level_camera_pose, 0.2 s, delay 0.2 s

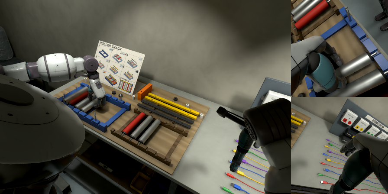R 341 475 376, 0 100 0, 72 0 70, 119, tips 21 -14 152, 30 130 154, 6 130 155. L -279 731 924, -34 92 21, -77 -40 49, 33, tips 21 -31 153, 30 -84 155, 5 -84 154. Base. Camera 795, 3 59 81, 100 -6 0
R585619344500600500572500570119t500500500i500500500m500500500 L430683481466592521423460549033t500500500i500500500m500500500 B500500500

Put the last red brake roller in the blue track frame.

L439671476475596515419471551040t500504500i500497500m500497500
